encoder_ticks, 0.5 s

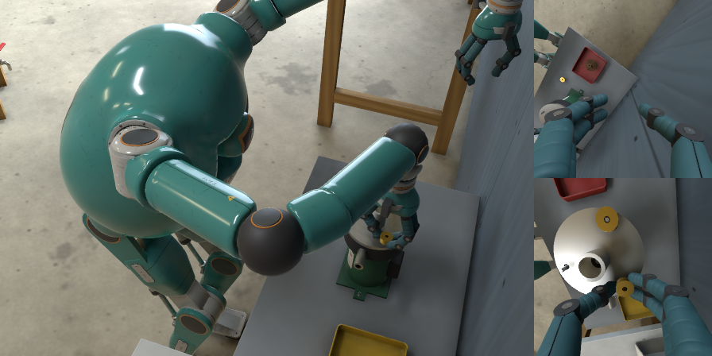R joints 120 58 -82 101 103 -87 79, 502 -111 186, 2 -1 -100, 98 -18 2, 14, tips 0 -16 144, 12 15 146, -12 16 146. L joints 142 54 -96 56 -64 104 64, 601 205 371, 2 2 -100, 84 54 2, 42, tips 0 30 145, 12 -29 147, -12 -29 147. Torso joints 404. Base. Camera 521 -857 1098, -22 65 -73, 94 34 1
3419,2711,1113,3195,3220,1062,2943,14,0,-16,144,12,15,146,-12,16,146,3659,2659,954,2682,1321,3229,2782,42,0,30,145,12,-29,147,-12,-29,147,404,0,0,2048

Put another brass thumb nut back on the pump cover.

3411,2689,1135,3179,3217,1043,2759,25,0,-21,144,12,20,146,-12,22,146,3659,2660,954,2683,1321,3228,2781,42,0,30,145,12,-29,146,-12,-30,146,404,0,0,2048
